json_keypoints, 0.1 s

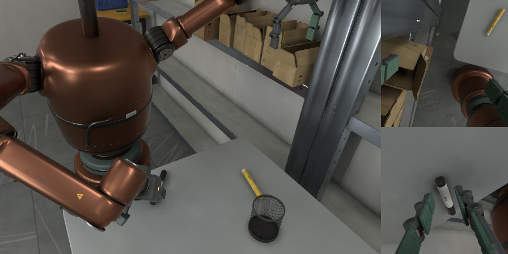R 582 -2 771, -45 36 -82, -63 -77 0, 38. L 538 499 1119, 0 0 -100, 0 -100 0, 138. Camera 1111 -176 1412, -70 40 -59, 49 87 0
{"right": {"points": [635.1, -45.7, 869.0, 600.1, 20.3, 770.7, 563.3, -24.6, 770.8]}, "left": {"points": [538.0, 499.2, 1238.8, 537.9, 420.3, 1118.8, 537.9, 578.3, 1118.9]}}

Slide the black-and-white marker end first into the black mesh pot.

{"right": {"points": [635.2, -45.7, 856.9, 590.8, 8.7, 758.6, 573.2, -12.7, 758.6]}, "left": {"points": [537.6, 499.1, 1239.1, 537.7, 420.2, 1119.1, 537.6, 578.2, 1119.2]}}
